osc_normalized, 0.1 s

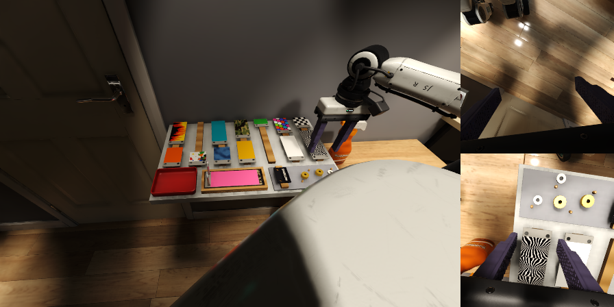R 258 -556 53, 0 1 -100, 61 80 1, 68. L 405 245 255, 0 0 -100, 0 100 0, 128. Base. Head -40 46. Camera 131 -52 461, 53 -45 -72, -65 -76 0

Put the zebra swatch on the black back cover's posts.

[0.002, -0.002, 0.000, -0.002, 0.005, 0.004, -0.07, 0.000, 0.000, 0.000, 0.000, 0.000, 0.000, -1.00, 0.000, 0.000, 0.000, 0.000, 0.000]
